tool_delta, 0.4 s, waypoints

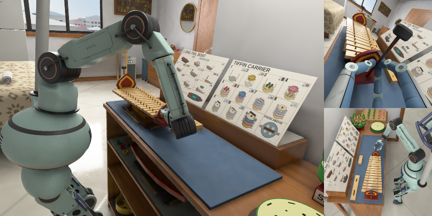R 69 350 943, -9 15 98, 100 -1 10, 5, tips 0 -14 146, 8 4 144, -8 4 144. Base. Camera 501, 2 34 94, 100 -7 0

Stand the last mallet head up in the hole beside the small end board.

R500502501500500500495t500505498i500498500m500498500 B499500500
